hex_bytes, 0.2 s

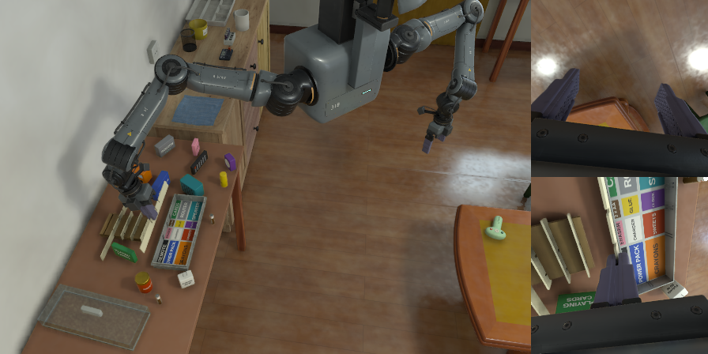R -386 1194 923, 30 95 -4, 95 -30 -13, 1. L 656 1349 1388, 0 100 0, 75 0 66, 94. Base. Camera 1974, -2 74 67, 100 2 0

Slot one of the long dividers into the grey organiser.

7F7A5E8F16D58257ECFFF800800800800800800000800800800
